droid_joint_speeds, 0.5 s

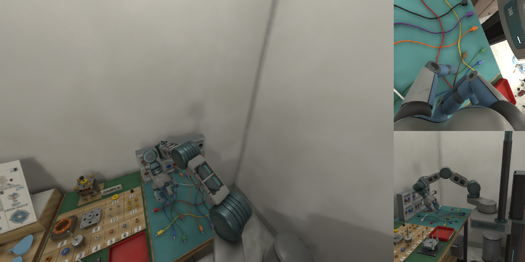R joints 30 -50 54 70 -71 91 -21, 468 81 82, -52 -20 -83, -36 93 0, 21, tips 0 -22 158, -22 0 94, 0 18 157, 18 0 123. Torso joints 587. Base. Camera 23 127 761, 79 -35 -51, -41 -91 0

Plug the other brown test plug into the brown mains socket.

[1.36, -1.52, 0.36, -0.51, 0.10, -0.09, 0.08, 0.87, 0.000, 0.000, 0.000, 0.000, 0.000, 0.000, 0.000, 0.000, 0.000, 0.000, 0.000, 0.000, 0.001, 0.000, 0.000, 0.000]
